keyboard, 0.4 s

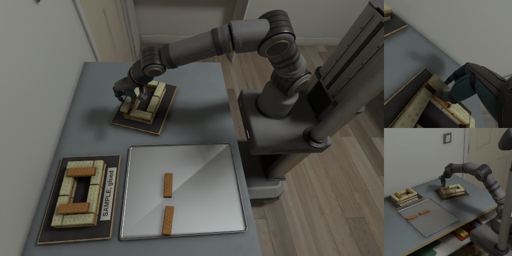R -190 560 469, -2 100 0, -97 -2 24, 11, tips 14 22 105, 13 54 105, 5 38 52. Base. Camera 631, 5 83 55, 100 -6 0

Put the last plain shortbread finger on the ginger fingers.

> d2 f9 w1 x11
